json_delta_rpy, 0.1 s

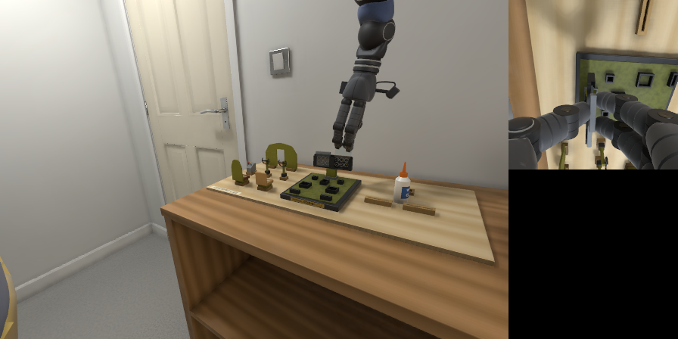R 828 -212 137, -4 20 -98, -100 4 5, 2, tips 0 -13 177, 15 11 179, -15 12 178. Base. Camera 170 -376 277, 77 56 -30, 57 -82 -7

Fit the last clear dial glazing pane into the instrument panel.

{"arm": {"position": {"x": -0.2, "y": 1.3, "z": 0.2}, "rotation": {"roll": -0.6, "pitch": 0.1, "yaw": -0.4}, "grip": 0.00}}
